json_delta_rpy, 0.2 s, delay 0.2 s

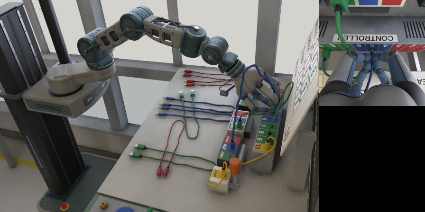R 903 -14 981, 73 -1 -68, 48 71 51, 8, tips 0 -15 156, 17 0 156, 0 12 154, -11 0 153. Base. Camera 953 -899 1634, -37 72 -59, 92 38 -12

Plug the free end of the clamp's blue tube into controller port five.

{"arm": {"position": {"x": 1.0, "y": 0.1, "z": -5.7}, "rotation": {"roll": 0.0, "pitch": -0.6, "yaw": 0.0}, "grip": 0.00}}
